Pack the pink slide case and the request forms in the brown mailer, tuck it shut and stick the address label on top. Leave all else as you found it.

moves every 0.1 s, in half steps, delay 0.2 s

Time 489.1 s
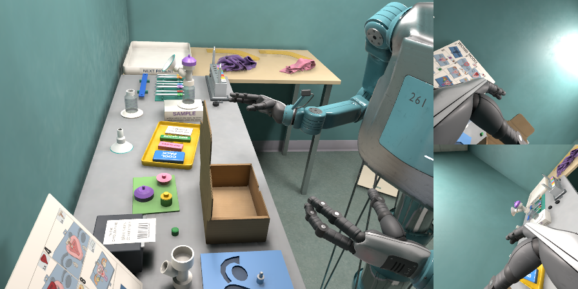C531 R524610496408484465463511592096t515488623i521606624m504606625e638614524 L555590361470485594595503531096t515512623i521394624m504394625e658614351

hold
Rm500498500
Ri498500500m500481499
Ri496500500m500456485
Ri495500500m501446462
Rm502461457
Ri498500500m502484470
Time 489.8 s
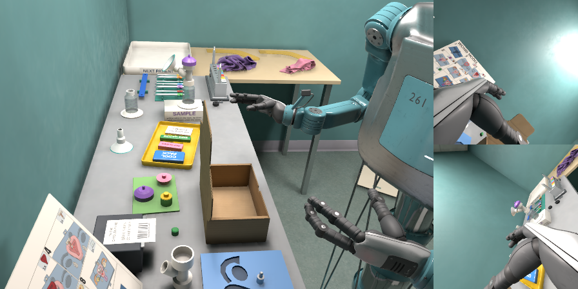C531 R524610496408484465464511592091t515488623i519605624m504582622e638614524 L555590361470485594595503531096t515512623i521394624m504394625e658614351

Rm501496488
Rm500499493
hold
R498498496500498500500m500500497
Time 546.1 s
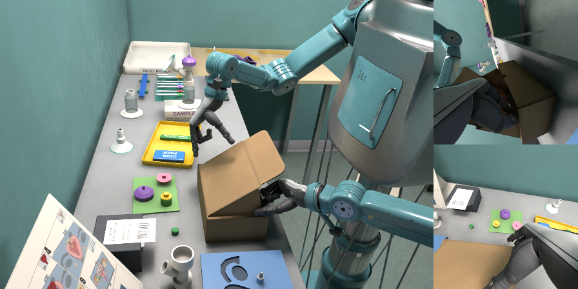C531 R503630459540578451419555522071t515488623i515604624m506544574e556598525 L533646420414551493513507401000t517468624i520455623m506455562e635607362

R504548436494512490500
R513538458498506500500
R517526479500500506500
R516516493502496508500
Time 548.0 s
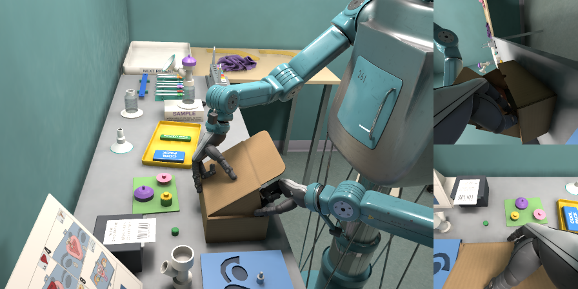C531 R506644440539572443426562527072t515488623i515605624m506544574e558599513 L533646420414551493513508401000t517469624i520454624m506455562e635608362

Lt500502500i500498500
Lt500506500i499489501m500501503
Lt499506500i498483501m500501506
Rt498501499 Lt499503500i497485501
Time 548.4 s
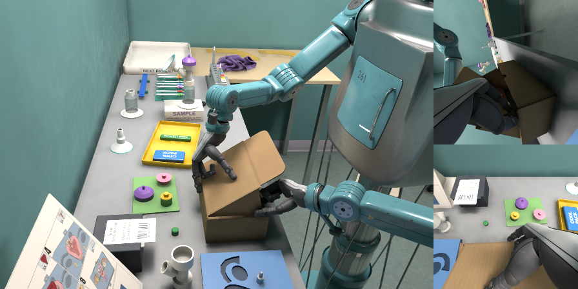C531 R506644440539572443426562527072t515488623i515605623m506544574e559599513 L533646420414551493513508401003t517472624i520452624m506455563e635608362

Lt499499500i497491501m500500506
Rt498502499 Lt499497500m500500506
Rt497503500 Li499498500
Rt498505501 Li499499500
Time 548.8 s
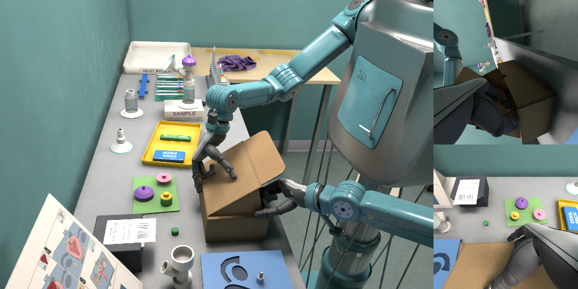C531 R506644440539572443426562527072t515487622i515605623m506544574e559599513 L533646420414551493513508401014t516475624i516435625m506456570e635608362

Rt498505501 Lt500499500m500500501
L502498500
R500504500502498502500 L508494500m500500501
R500504500502496504500 L518490499
R500504500504494508500 L530482499
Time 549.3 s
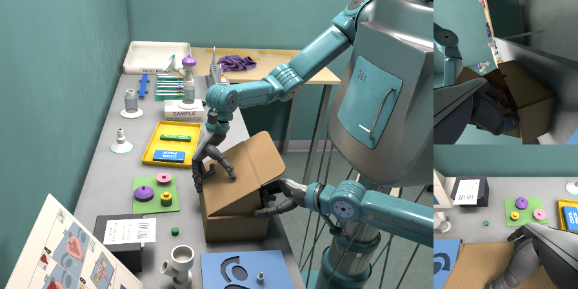C531 R506644440539572443426562527069t515490622i515605623m506544574e558599513 L533646420414551493513508401013t515473624i515434625m506456574e635607362

R500504500504492508500 L540478493
R502506500502494508500 L539478471500500498500
R502504500502496508500 L532482447500500494500
R502506500504496506500 L524486431502500490500
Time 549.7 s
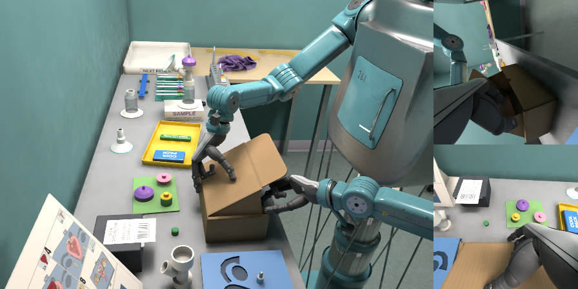C531 R506644440539574446423559525069t516491622i515605623m506544574e558598513 L540642419415551493513508401013t515473624i515434625m506456574e640606360

R502506500504496508500 L520488433501500484500
R504506500504496512500 L518488451501502474500e486430448
R506508502505496516500 L519486473501502468500e479444463
R508510502507496516500 L520486487501502464500
